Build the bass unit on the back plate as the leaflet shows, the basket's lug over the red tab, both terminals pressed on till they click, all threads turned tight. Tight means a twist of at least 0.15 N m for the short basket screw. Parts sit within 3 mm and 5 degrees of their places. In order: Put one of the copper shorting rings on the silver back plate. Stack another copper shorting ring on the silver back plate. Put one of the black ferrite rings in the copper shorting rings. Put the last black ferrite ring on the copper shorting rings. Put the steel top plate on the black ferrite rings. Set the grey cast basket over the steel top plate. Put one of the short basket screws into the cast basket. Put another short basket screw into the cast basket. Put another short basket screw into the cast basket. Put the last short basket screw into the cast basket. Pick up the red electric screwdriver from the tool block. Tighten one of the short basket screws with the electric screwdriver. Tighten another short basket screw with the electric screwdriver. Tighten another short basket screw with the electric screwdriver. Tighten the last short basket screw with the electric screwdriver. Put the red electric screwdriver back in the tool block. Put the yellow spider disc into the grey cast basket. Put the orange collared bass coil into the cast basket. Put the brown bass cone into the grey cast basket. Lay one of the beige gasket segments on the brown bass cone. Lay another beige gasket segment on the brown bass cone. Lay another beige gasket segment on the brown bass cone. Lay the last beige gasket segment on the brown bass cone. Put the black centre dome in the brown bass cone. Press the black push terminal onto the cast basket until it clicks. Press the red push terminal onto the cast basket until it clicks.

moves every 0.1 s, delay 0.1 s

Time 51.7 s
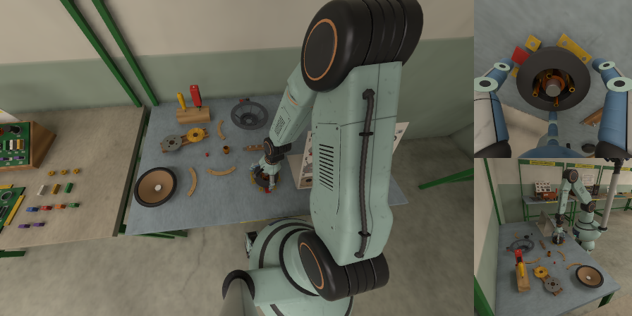C561 R532680329501600500481500598135t500425647i565538647m434538647e536533312

Rm501500500
hold
hold
R501493500
R501484500t500505500i497498500m504498500
R500477500
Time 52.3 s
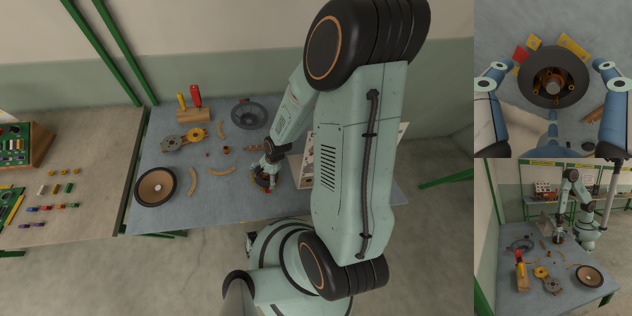C561 R533677329501600500481500598132t500426646i564537647m436537647e537530309

R499475500
R500479500t500500501i498499501m502499501
R500486500t500507502i490494502m511494502
R500493500t500501501i497498501m504498501
Rt500507501i490494501m511493501
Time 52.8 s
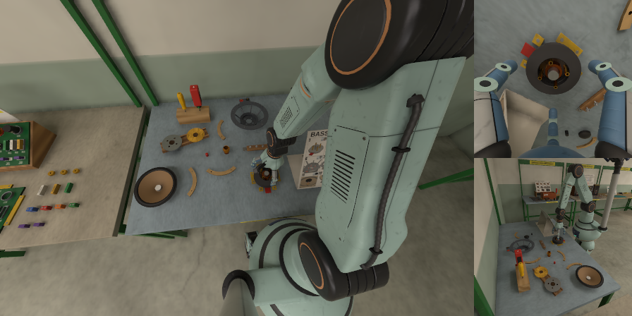C561 R532668329501600500481500598114t500433648i556533649m445532648e539523301

Rt500497498i504502498m494503498
Rt500497499
hold
B500503500
B500508500
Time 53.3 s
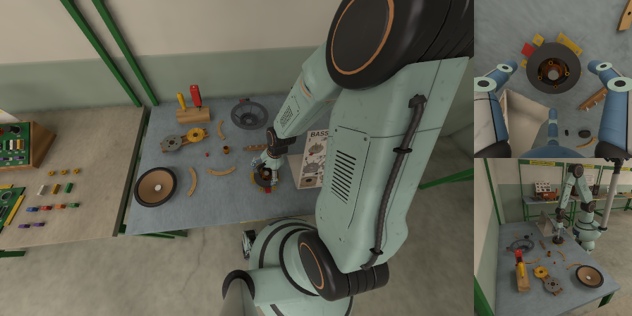C561 R532668329501600500481500598123t500430647i560534647m440535647e538523300

B500514500
B500520500
B500525500
B500529501
B499532501
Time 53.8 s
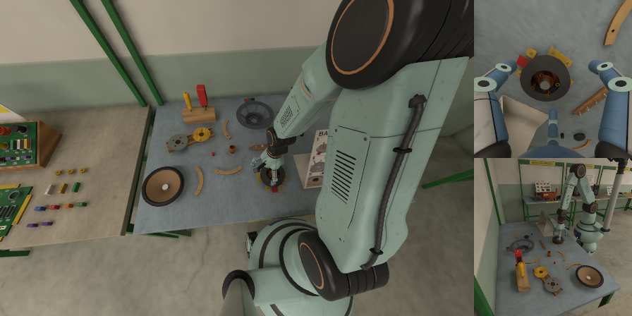C561 R532668329501600500481500598123t500430647i560535647m440535646e538523300

B499534500
B500535500
B500535500
B500534500
B500532500
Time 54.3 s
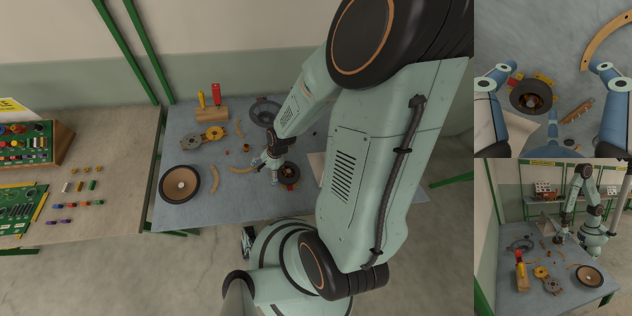C561 R533668329501600500481500598123t500430647i560535647m440535646e539523300

B500530501
B499526501
B499522500
R501499500 B500517500
B500511500
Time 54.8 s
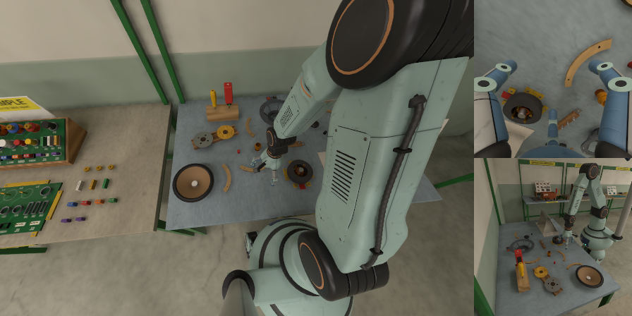C561 R533667329501600500481500598123t500430647i560535647m440535646e539523301

hold
hold
hold
hold
hold
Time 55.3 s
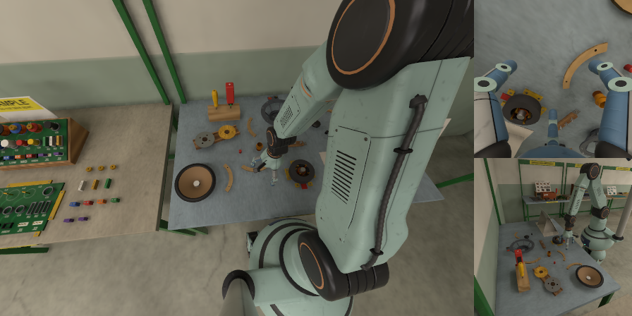C561 R532667329501600500481500598123t500430647i560535647m440535646e539523300

R491500506500498500500
R482501513500496500500
R472501520500494500500
R463500525500492500500
R458500528500490500500
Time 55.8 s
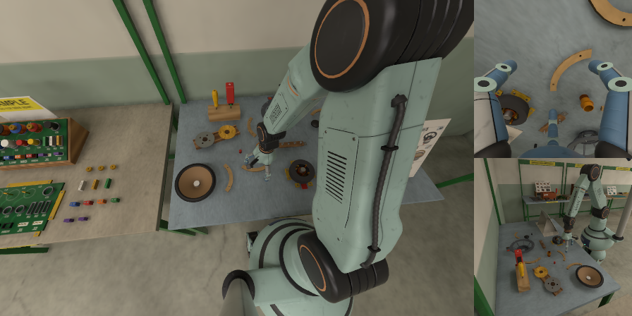C561 R521668337501600500473501596123t500430647i560535647m440535646e532526303

R458500528500489501500
R458499529500489501500
R458499529500488501500
R457500530501488501500
R457500529501488501500
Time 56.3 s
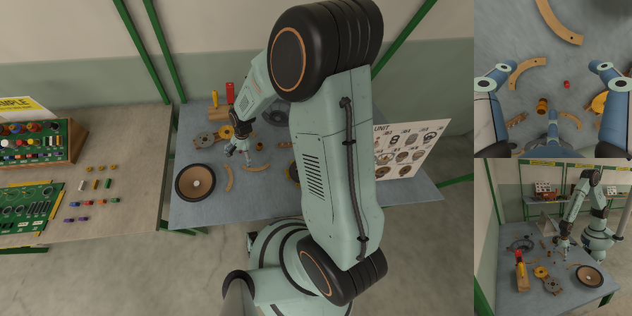C561 R497667353501600500452501588123t500430647i560535647m440535646e521534308

R458500529500487501500
R457500529500487500500
R457501529501488500500
R457502529501488501500
R458503529500488501500
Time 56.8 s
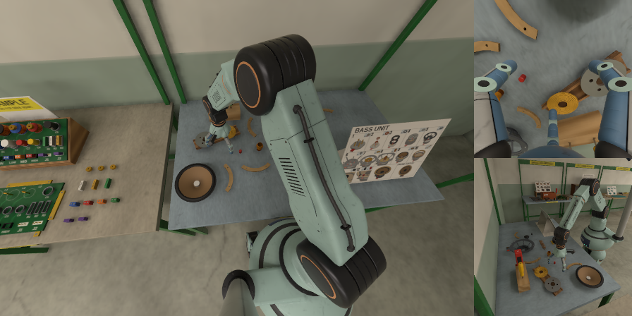C561 R474667369501600500433501574123t500430647i560535647m440535646e510548315

R459504529500489501500
R459507528501490501500
R462509527501491501500
R470513521501493501500
R479515515501495501500
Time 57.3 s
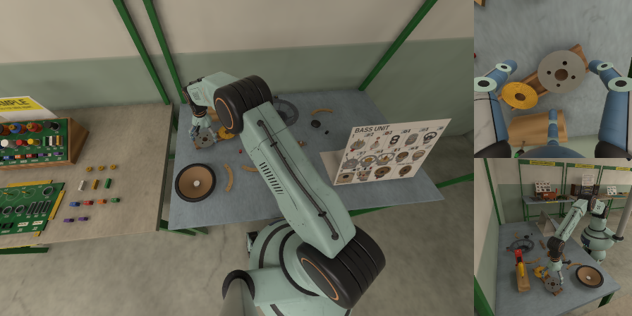C561 R453672383501600499420501561123t500430647i560535647m440535646e499570321

R490516508501497500500
R497516503
R499510501
R500503500500500501500
hold
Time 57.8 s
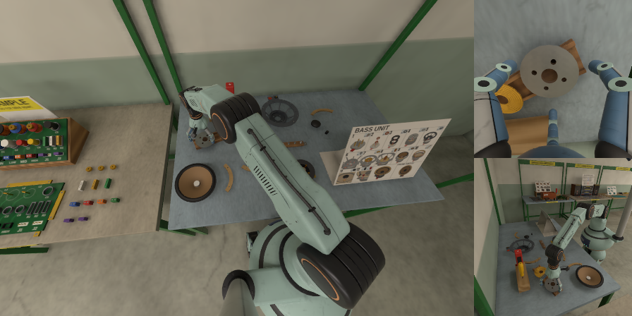C561 R450678385501600500419501558123t500430647i560535647m440535646e497578322

hold
R502505498
R504510495
R504512495
R502511498
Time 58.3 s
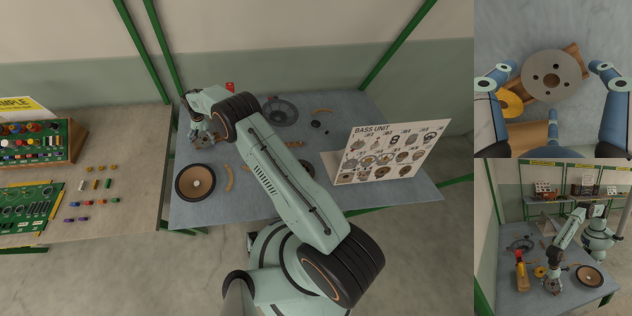C561 R451681383500600500419500558123t500430647i560535647m440535646e497577322

R501510499
R500507500
R500504500
hold
hold
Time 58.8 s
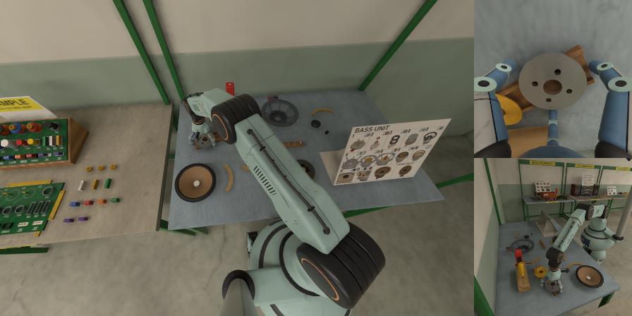C561 R451684383500600500419500558123t500430647i560535647m440535646e497579323

Rt500506500i496498500m505497500
hold
Ri496498500m505497500
Ri496498500m505497500
Ri496497500m505497500
Rt500496500i496497500m505497500
Ri496497500m501500500
